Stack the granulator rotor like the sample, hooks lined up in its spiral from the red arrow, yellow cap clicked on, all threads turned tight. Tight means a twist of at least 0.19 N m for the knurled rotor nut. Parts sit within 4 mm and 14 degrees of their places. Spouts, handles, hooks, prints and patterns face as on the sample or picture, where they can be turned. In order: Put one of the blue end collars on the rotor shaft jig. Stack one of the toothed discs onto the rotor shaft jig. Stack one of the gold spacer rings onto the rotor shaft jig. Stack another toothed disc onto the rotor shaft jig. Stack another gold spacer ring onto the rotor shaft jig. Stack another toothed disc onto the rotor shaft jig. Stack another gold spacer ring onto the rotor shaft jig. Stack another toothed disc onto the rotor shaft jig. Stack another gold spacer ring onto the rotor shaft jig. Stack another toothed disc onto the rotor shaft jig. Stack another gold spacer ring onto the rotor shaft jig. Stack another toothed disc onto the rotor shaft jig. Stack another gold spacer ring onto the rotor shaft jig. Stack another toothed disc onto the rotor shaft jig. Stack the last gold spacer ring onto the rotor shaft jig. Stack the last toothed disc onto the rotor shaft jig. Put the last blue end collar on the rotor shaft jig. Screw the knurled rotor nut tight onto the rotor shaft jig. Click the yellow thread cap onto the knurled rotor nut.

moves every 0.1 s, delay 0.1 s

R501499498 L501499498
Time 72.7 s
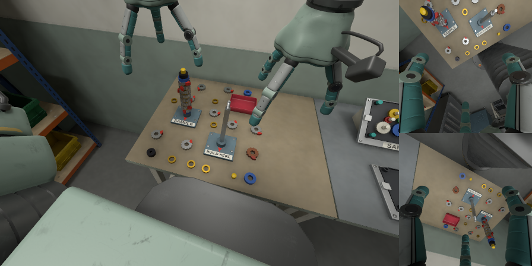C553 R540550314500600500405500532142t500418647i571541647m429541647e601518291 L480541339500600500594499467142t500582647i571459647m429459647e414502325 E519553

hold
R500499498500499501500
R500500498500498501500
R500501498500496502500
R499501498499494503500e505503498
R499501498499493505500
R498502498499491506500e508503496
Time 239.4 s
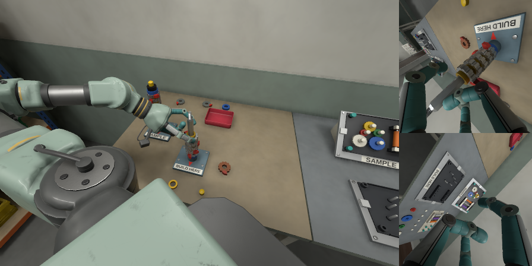C547 R641556251502570571502429570050t500528602i531517647m469518647e617539147 L489597345576565498435576500065t500472602i540476647m460477647e383546314 E546547

Re501502501 Le499522498
hold
hold
hold
hold
hold
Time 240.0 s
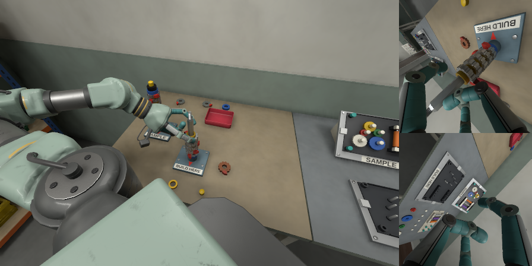C547 R641556251502570571502429570050t500528602i531517647m469518647e617539147 L489597345576565498435576500065t500472602i540476647m460477647e383551313 E546547

L494494499
L488489500500501501500
L480482503500502502500
L477479508501504505500e497497494
L482483520501508510500
L492490531502512514500
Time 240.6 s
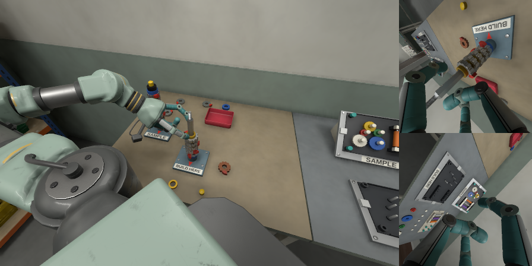C547 R641556251502570571502429570050t500528602i531517647m469518647e618539147 L483592347573568496432573502065t500472602i540476647m460477647e382550311 E546547

L503497540502515517500
L509501543503515518500
L512503542504515518500
L513504541505514517500
L514505541506514517500
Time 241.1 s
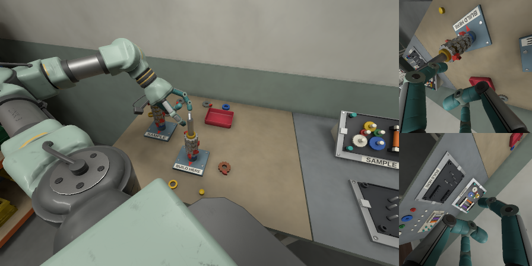C547 R641556251502571571502429571050t500528602i531517647m469518647e617539147 L484592364551585485418553522065t500472602i540476647m460477647e397547335 E546547

L516505541507515517500
L518506542508515517500
L520507542509515516500
L520509543510514516500
L521509543511515516500e556502530
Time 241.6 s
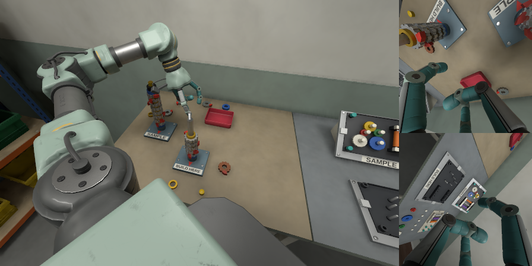C547 R641556250502571571502429570050t500528602i531517647m469518647e617539146 L490595383525596485416529545065t500472602i540476647m460477647e420550353 E546547

L521511543511515515500e557500527
L521512544512515515500
L521514545512514514500
L520515546513514514500
L519518547514515513500
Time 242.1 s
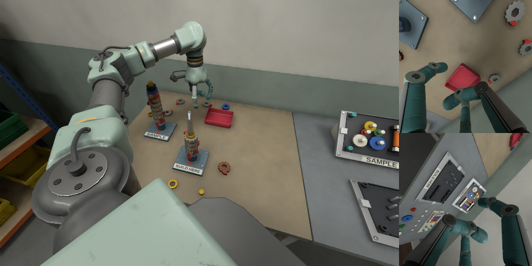C547 R641556250502570571502429570050t500528602i531517647m469518647e617539146 L499601403501600498425502566065t500472602i540476647m460477647e445551363 E546547

L517520548515515512500
L515523549515515511500
L512526550516515511500
L508529549516515510500
L505529545515513509500
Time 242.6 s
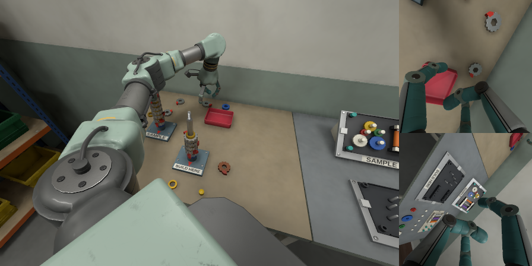C547 R641556250502570571502429570050t500528602i531517647m469518647e617539146 L506611425484597520443474578065t500472602i540476647m460477647e465558365 E546547

L501525534512510506500
L499518521509507504500
L498510510
L498504503503502501500
L499500501501501500500
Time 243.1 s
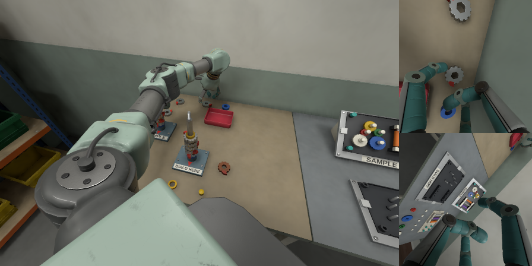C547 R641556250502570571502429570050t500528602i531517647m469518647e617539146 L507620437480592535455460580065t500472602i540476647m460477647e471563364 E546547

hold
L499498499
hold
hold
L499503499
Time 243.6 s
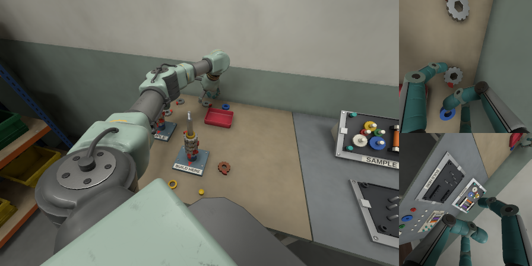C547 R641556250502570571502429570050t500528602i531517647m469518647e617539146 L507621437480591536456459580065t500472602i540476647m460477647e470563364 E546547

L499507499
L499513498
L499516498
L499515498
L499511499
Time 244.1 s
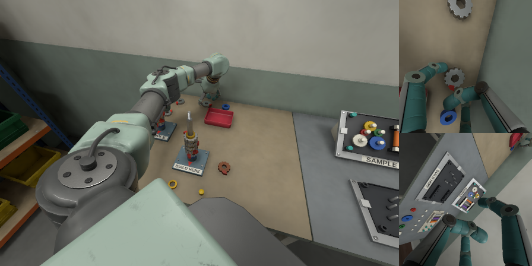C547 R641556250502570571502429570050t500528602i531517647m469518647e617539146 L507626437480591535456460580065t500472602i540476647m460477647e471565364 E546547

L499505499
hold
hold
Li501500500
Li501500499
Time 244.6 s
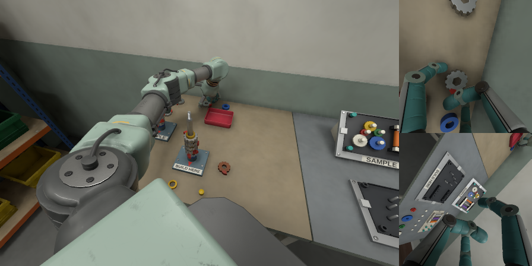C547 R641556250502570571502429570050t500528602i531517647m469518647e617539146 L507628437480591536456459580065t500472602i540477647m460477647e471566363 E546547

Lm509506499
Li490506500m505503503
Li495503503m505503503
Li495503502m506503502
Li495503502m507504501
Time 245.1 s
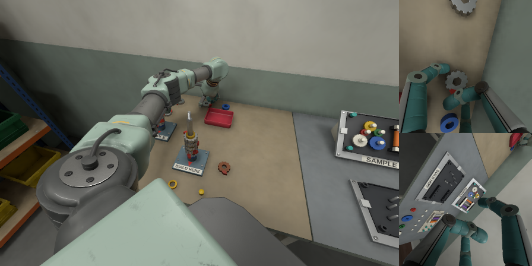C547 R641556250502570571502429570050t500528602i531517647m469518647e617539146 L507628437480591536456459580057t500472602i535480648m465480649e471566364 E546547

Li493504501m508504500
Li492504501m509505500
Li492504501m510505499
Li492504500m511505498
Li490504499
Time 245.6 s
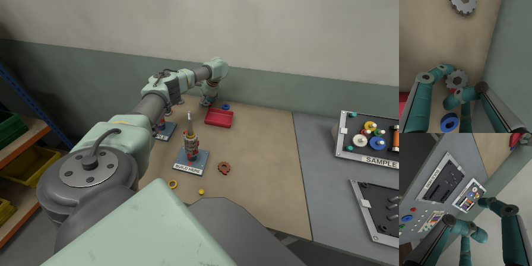C547 R641556250502570571502429570050t500528602i531517647m469518647e617539146 L507628437480591535456459580047t500472602i531484651m472486650e471566364 E546547

Li490502499
Lm509502498
hold
hold
L499495499
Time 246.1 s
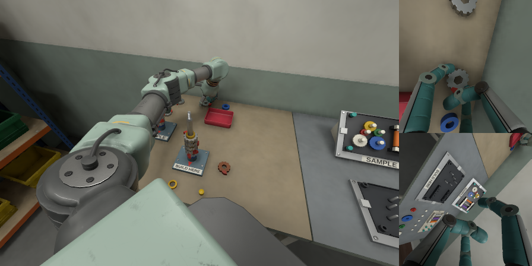C547 R641556250502570571502429570050t500528602i531517647m469518647e617539146 L507628437480591535456459580046t500472602i530485651m472487650e472566364 E546547

L499490499
L502484497
L508479494501501500500
L520474487501502500500
L532470480500504500500
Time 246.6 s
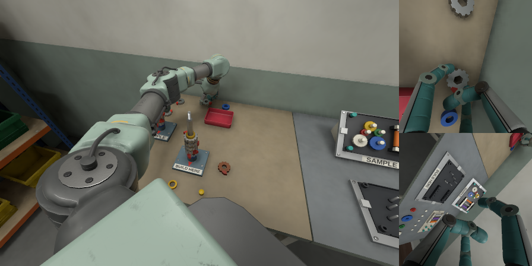C547 R641556250502570571502429570050t500528602i531517647m469518647e617539146 L508623436480591536457459580046t500472602i530485652m472487650e471564364 E546547

L542468474500505500500
L547467471500505500500e524485499
L549468469500505500500e528484498
L549468469500505500500e532483497
L549470468499505500500
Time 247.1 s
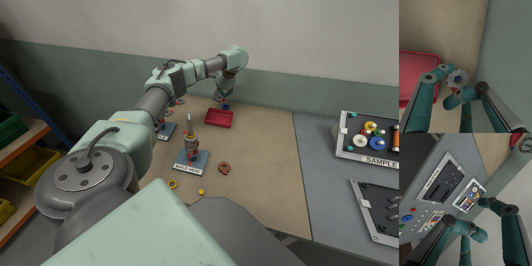C547 R641556250502570571502429570050t500528602i531517647m469518647e617539146 L527610425483591538463459583046t500472602i530485652m472487650e479558364 E546547

L548472467499505500500
L548476464500505500500
L549481462500505499500
L549488460500505499500
L548494458499505500500
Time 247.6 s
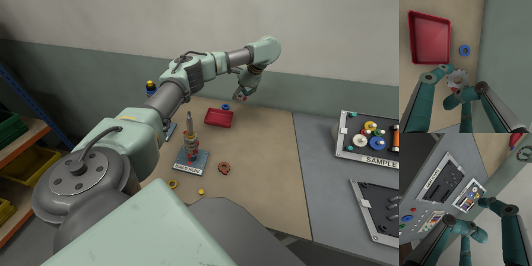C547 R641556250502570571502429570050t500528602i531517647m469518647e616539146 L550600410486591539469459586046t500472602i530485652m472487650e494552361 E546547

L546503457500506500500
L544511456500506500500
L541519456500506500500
L539524456500506500500
L536529457499506499500
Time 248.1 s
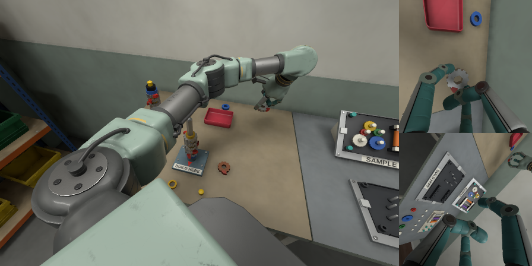C547 R641556250502570571502429570050t500528602i531517647m469518647e616539146 L570604392489591540477459588046t500472602i530484652m472487650e508555354 E546547

L534533458499506499500
L530536461500506499500
L527537465500505500500
L518535476500504500500
L510531486
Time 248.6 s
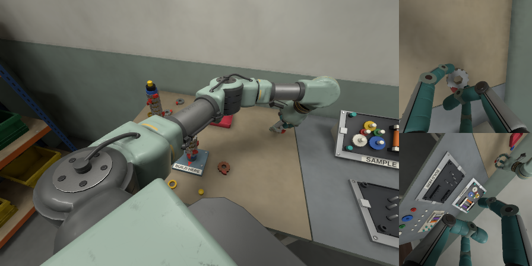C547 R641556250502570571502429570050t500528602i531517647m469518647e616539146 L585619375493591540484459590046t500472602i530484652m472487650e519565346 E546547

L503522494500502499500
L500515498
hold
L498502500
hold
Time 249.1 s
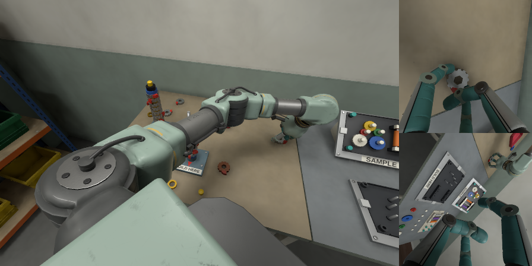C547 R640556250502570571502429570050t500528602i531517647m469518647e616539146 L587628372494591540486459590046t500472602i530485651m472487650e520569344 E546547

hold
hold
Li509495500m490494500
Li510494500
Li512493500m489494500
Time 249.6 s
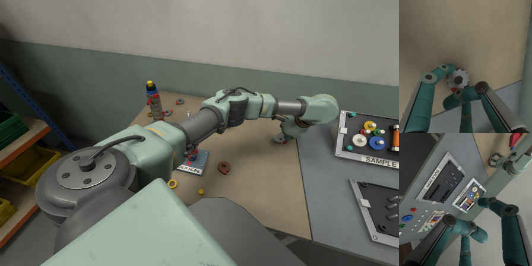C547 R641556250502570571502429570050t500528602i531517647m469518647e616539147 L587628373494591540486459590050t500472602i531485651m468484651e520569344 E546547

Li513491501m490494500
Li513490501m490494500
Li512489500m492495500
Li510489500m497498500
Li508489500m504502501
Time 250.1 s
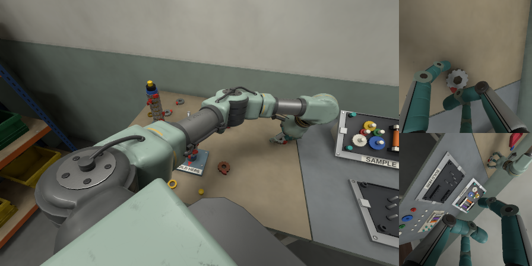C547 R641556250502570571502429570050t500528602i531517647m469518647e616539147 L587627373494591540486459590067t500472602i541481651m456478650e520569345 E546547

Li504490501m510505501
Li500492501m511506500
Li497493502m507504500
Li494494502m500500499
Li493495501m497499500
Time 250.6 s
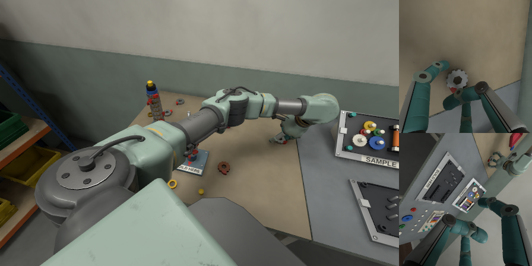C547 R641556250502570571502429570050t500528602i531517647m469518647e617539147 L587627373494591540487459590059t500472602i540480652m466483651e520568345 E546547

L499502499i492496500
L499498497i491497498m498499500
L500491494500499499500i493496499
L500481491500497499500i498497498
L500473489499494499500i505500498m499498499
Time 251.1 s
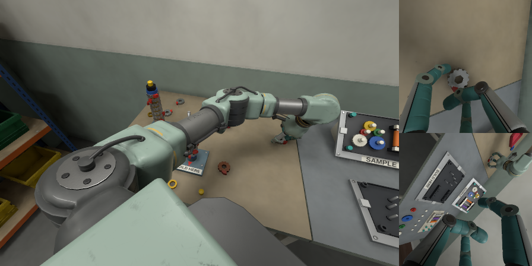C547 R641556250502570571502429570050t500528602i531517647m469518647e616539146 L587626371493591540486460590058t500472602i532477651m462482651e520567344 E546547

L499476491496488498500i507500498m498497498
L499483494494483498500i506500498m497496498
L498490498493479498500i503500498m498497498
L498491500493478497500i501500498m500499498
L498492500493478497500i500500498
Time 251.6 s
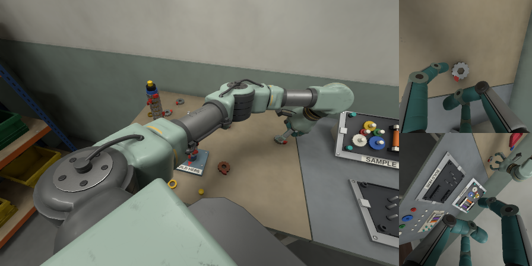C547 R641556250502570571502429570050t500528602i531517647m469518647e616539147 L588618368488594532466466588063t500472602i539477648m460478648e524561342 E546547

L497491500493478496500
L497491499493478496500
L496491499494478495500
L496492499494478495500
L496492499495478494500
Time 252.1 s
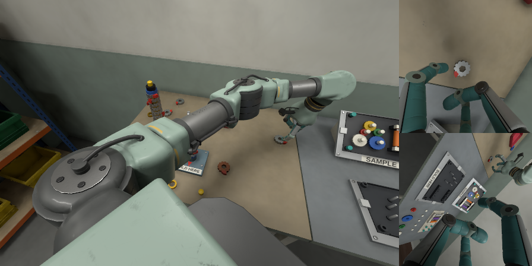C547 R641556250502570571502429570050t500528602i531517647m469518647e616539146 L587615368485597517436478574063t500472602i539477647m461478647e526558341 E546547

L496491499495478494500
L495491499495479494500
L495490498495479493500m500499499e493493508
L495491498496479493500e491494509
L495491498496478493500e488494510
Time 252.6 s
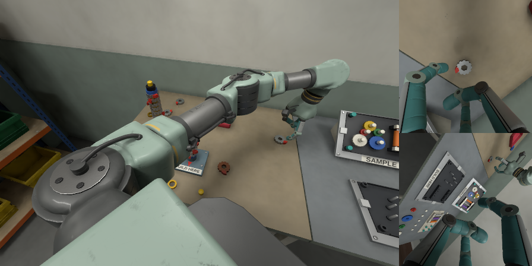C547 R641556250502570571502429570050t500528602i531517647m469518647e616539146 L586612367491599505414489550063t500472602i539477647m461478647e522556345 E546547

L496491497497478493500
L496491497497478493500
L496490497498478492500
L496491498498479492500
L495491498499478492500
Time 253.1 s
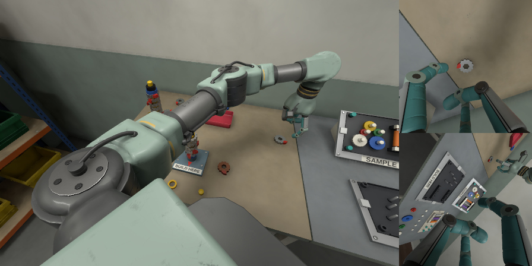C547 R641556250502570571502429570050t500528602i531517647m469518647e616539146 L585609366501600500402501518063t500472602i539477647m461477646e515554350 E546547

L496491497499478492500
L496491496500478492500
L497491496500479492500
L496492497500480493500
L497494498500486495500
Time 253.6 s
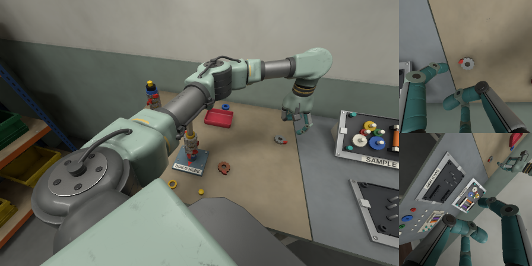C547 R641556250502570571502429570050t500528602i531517647m469518647e616539146 L585605365513599502402513485063t500472602i539477647m461477646e507553355 E546547

hold
hold
hold
hold
hold
hold
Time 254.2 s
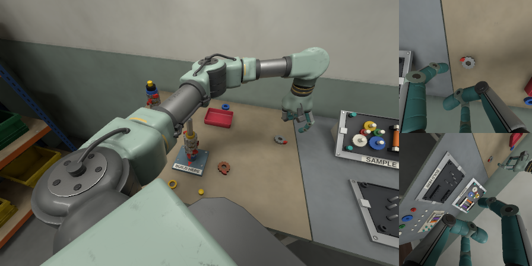C547 R641556250502570571502429570050t500528602i531517647m469518647e616539146 L585604365516599504404516476063t500472602i539477647m461477646e505552356 E546547

hold
L497498500
hold
hold
hold
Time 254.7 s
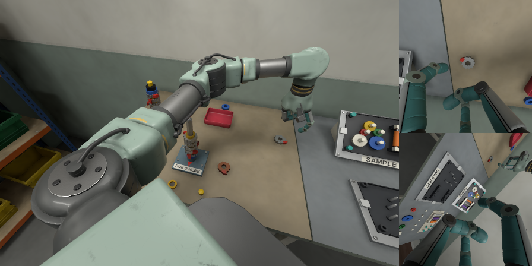C547 R641556250502570571502429570050t500528602i531517647m469518647e616539146 L584604365515599504404516476063t500472602i539477647m461477646e505552356 E546547

L499497499501492497500
L498495498502485495500
L498497497503479493500
L498500497503478492500
L498505498503478492500
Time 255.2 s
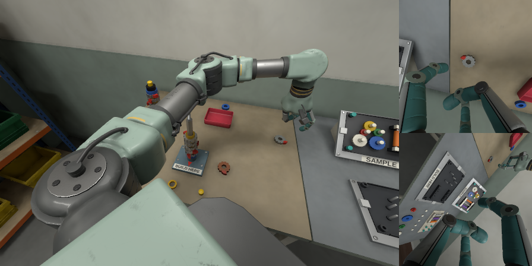C547 R641556250502570571502429570050t500528602i531517647m469518647e616539146 L585604364521597511413523457063t500472602i539477647m461477646e502552358 E546547

L499508498504479493500
L499509498504479494500
L500509498505478494500
L500509498505478494500
L501509498505478494500
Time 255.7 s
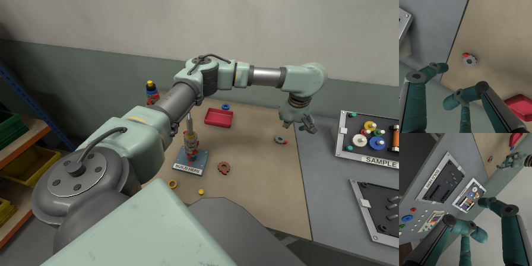C547 R641556250502570571502429570050t500528602i531517647m469518647e616539146 L585608364524594525434535434063t500472602i539477647m461477646e500553358 E546547

L501510498505478495500
L501510498506478495500
L501511498507478496500
L501510499507478496500
L502511499507478497500
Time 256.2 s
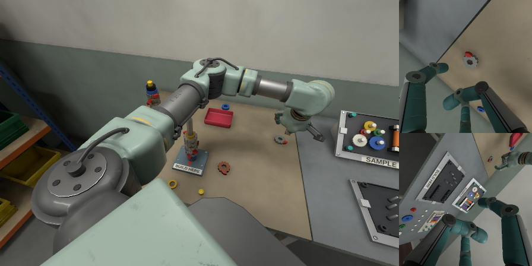C547 R641556250502570571502429570050t500528602i531517647m469518647e616539146 L586613364519589541462546420063t500472602i539477647m461477646e506553356 E546547

L502511500507478497500
L503511499507479497500
L503512499507479498500
L502512500508478499500
L502512500508478499500
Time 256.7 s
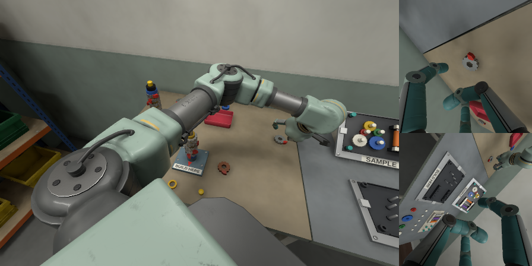C547 R641556250502570571502429570050t500528602i531517647m469518647e616539146 L587618364506583555491555417063t500472602i539477647m461477646e517555349 E546547

L503512500508478500500
L503513500507478500500
L503513501507479501500
L502511501507481501500
L501508501505486501500
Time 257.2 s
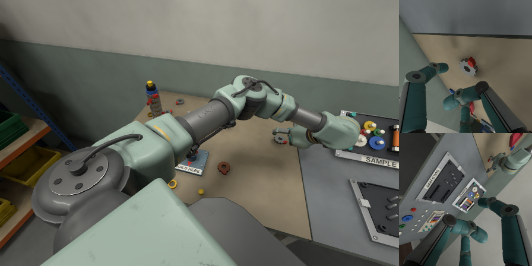C547 R641556250502570571502429570050t500528602i531517647m469518647e616539147 L588624365486576563516565426063t500472602i539477647m461477646e529559338 E546547

L500505500503491500500
L499502500502495500500
hold
hold
hold
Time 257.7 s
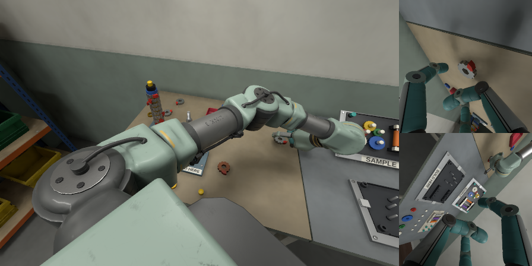C547 R640556250502570571502429570050t500528602i531517647m469518647e616539147 L589626365480574564522567429063t500472602i539477647m461477646e533561334 E546547

hold
L499503499
L499507499
L499513500
L499516500
L498515500
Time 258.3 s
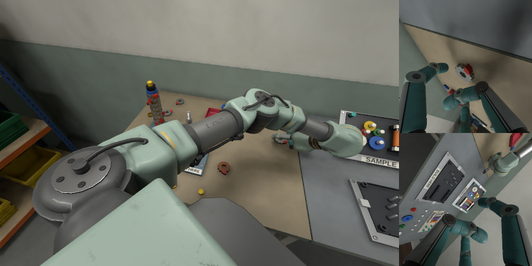C547 R640556250502570571502429570050t500528602i531517647m469518647e616539147 L589630365480574564522567429063t500472602i539477647m461477646e534564333 E546547

L498510500
L498505500500501499500
hold
hold
hold
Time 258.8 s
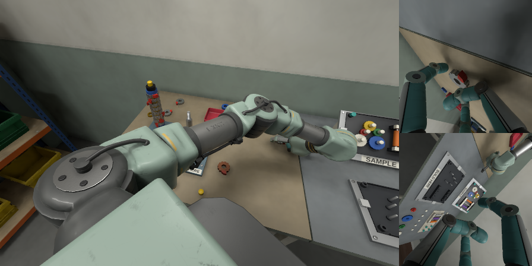C547 R640556250502570571502429570050t500528602i531517647m469518647e616539147 L589633365481574564522567429063t500472602i539477647m461477646e533566332 E546547

hold
Li491506500m508505500
Li495503502m505503502
L498498500i495503502m505503502
Li495503502m505503502
Li493504501m506504501
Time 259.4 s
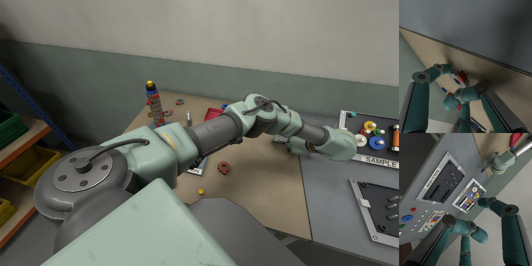C547 R640556250502570571502429570050t500528602i531517647m469518647e616539147 L589633365481574564522567429053t500472602i532481649m467481648e533566332 E546547

Li492504500m507504501
Li492505500m507504501
Li491505500m507504501
Li490504499m509504500
Lm510504499
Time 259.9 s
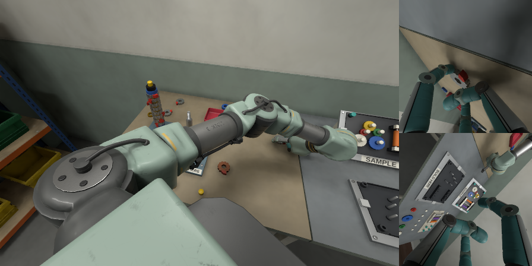C547 R641556250502570571502429570050t500528602i531517647m469518647e616539147 L589633365481574564522567429047t500472602i529485651m470484651e534566332 E546547

hold
L498501500499500500500
hold
hold
L498497500
L497492500
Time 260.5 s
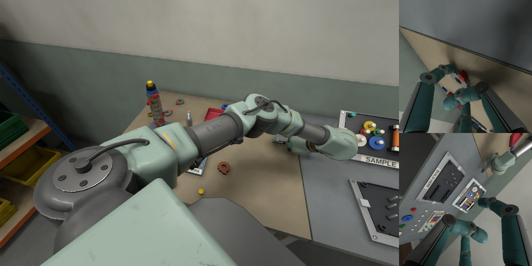C547 R641556250502570571502429570050t500528602i531517647m469518647e616539147 L589633365480574564522567429047t500472602i529485651m471484651e534566332 E546547

L496487499500503500500
L494482499500506500500
L487476497501511500500
L480471497501516500500
L473469496501520500500
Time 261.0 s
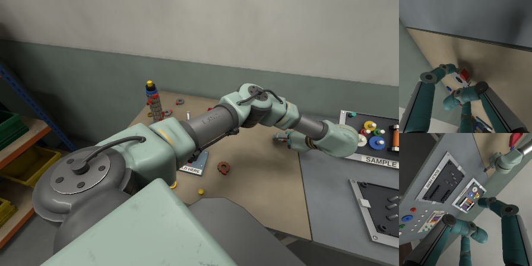C547 R640556250502570571502429570050t500528602i531517647m469518647e616539147 L586625364488574566513567427046t500472602i529486651m471486651e527559340 E546547

L469468496500522500500
L466468495500522500500
L466468495500523500500
L465469496501523500500
L465469497501523500500
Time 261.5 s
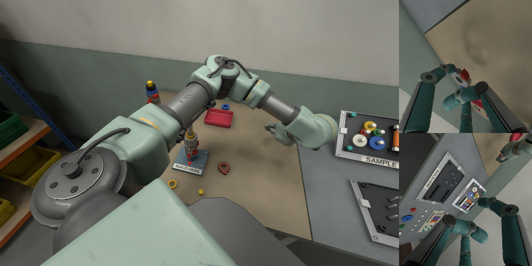C547 R641556250502570571502429570050t500528602i531517647m469518647e616539146 L573612363512573567488568428046t500472602i529486651m471486651e506549355 E546547

L464469498501522500500
L464469498501522500500
L464469498501522500500
L463469498501522500500
L463469498501523500500
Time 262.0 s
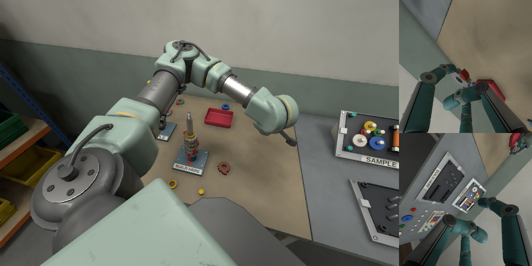C547 R641556250502570571502429570050t500528602i531517647m469518647e616539146 L558598361534572560465569437046t500472602i529486651m471486651e480544364 E546547

L462470499500523500500
L461470499500523499500
L461470498501522499500
L460472497501523499500
L459474496501523500500
